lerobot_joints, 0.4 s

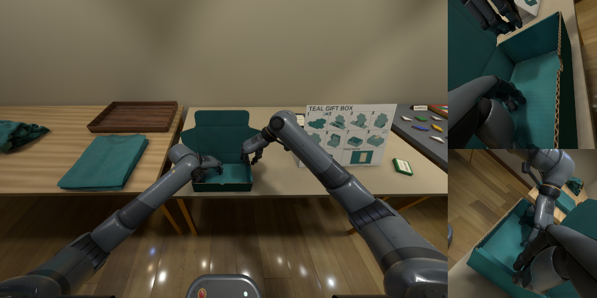R joints 35 39 -26 102 79 -89 -45, 541 -115 888, 0 -5 -100, -3 100 -5, 1, tips 17 38 124, 24 55 125, 6 55 125, -13 57 121. L joints 21 30 -36 109 40 -67 -5, 535 57 799, 1 1 -100, -61 80 0, 70, tips 17 -4 123, 28 -90 125, 6 -90 124, -16 -90 121. Torso joints 623. Base. Head 0 45. Camera 129 0 1380, 71 0 -71, 0 -100 0
{"right_j1.pos": 35.3, "right_j2.pos": 38.5, "right_j3.pos": -26.1, "right_j4.pos": 102.5, "right_j5.pos": 79.0, "right_j6.pos": -88.7, "right_j7.pos": -45.0, "right_grip.pos": 1, "right_thumb_x.pos": 17.0, "right_thumb_y.pos": 38.1, "right_thumb_z.pos": 124.1, "right_index_x.pos": 24.2, "right_index_y.pos": 55.2, "right_index_z.pos": 125.4, "right_middle_x.pos": 5.6, "right_middle_y.pos": 55.4, "right_middle_z.pos": 125.0, "right_ring_x.pos": -13.5, "right_ring_y.pos": 56.9, "right_ring_z.pos": 120.7, "left_j1.pos": 20.6, "left_j2.pos": 30.4, "left_j3.pos": -36.2, "left_j4.pos": 109.1, "left_j5.pos": 40.1, "left_j6.pos": -67.4, "left_j7.pos": -4.9, "left_grip.pos": 73, "left_thumb_x.pos": 17.0, "left_thumb_y.pos": -3.5, "left_thumb_z.pos": 123.5, "left_index_x.pos": 27.5, "left_index_y.pos": -90.0, "left_index_z.pos": 124.7, "left_middle_x.pos": 5.6, "left_middle_y.pos": -90.0, "left_middle_z.pos": 124.4, "left_ring_x.pos": -16.4, "left_ring_y.pos": -89.9, "left_ring_z.pos": 121.0, "t1.pos": 622.8, "forward.pos": 0.0, "left.pos": 0.0, "turn_left.pos": 0.0, "pan.pos": -0.1, "tilt.pos": 45.0}

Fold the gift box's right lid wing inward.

{"right_j1.pos": 35.0, "right_j2.pos": 38.1, "right_j3.pos": -26.8, "right_j4.pos": 101.4, "right_j5.pos": 78.4, "right_j6.pos": -87.9, "right_j7.pos": -46.0, "right_grip.pos": 1, "right_thumb_x.pos": 20.9, "right_thumb_y.pos": 69.2, "right_thumb_z.pos": 109.8, "right_index_x.pos": 23.0, "right_index_y.pos": 34.7, "right_index_z.pos": 117.1, "right_middle_x.pos": 5.6, "right_middle_y.pos": 43.6, "right_middle_z.pos": 120.8, "right_ring_x.pos": -13.5, "right_ring_y.pos": 51.9, "right_ring_z.pos": 120.7, "left_j1.pos": 21.2, "left_j2.pos": 30.1, "left_j3.pos": -37.1, "left_j4.pos": 107.3, "left_j5.pos": 40.5, "left_j6.pos": -68.4, "left_j7.pos": -5.0, "left_grip.pos": 74, "left_thumb_x.pos": 16.8, "left_thumb_y.pos": -2.9, "left_thumb_z.pos": 124.2, "left_index_x.pos": 27.4, "left_index_y.pos": -91.3, "left_index_z.pos": 124.7, "left_middle_x.pos": 5.6, "left_middle_y.pos": -89.1, "left_middle_z.pos": 126.0, "left_ring_x.pos": -16.9, "left_ring_y.pos": -90.0, "left_ring_z.pos": 121.0, "t1.pos": 622.2, "forward.pos": 0.0, "left.pos": 0.0, "turn_left.pos": 0.0, "pan.pos": -0.1, "tilt.pos": 45.0}
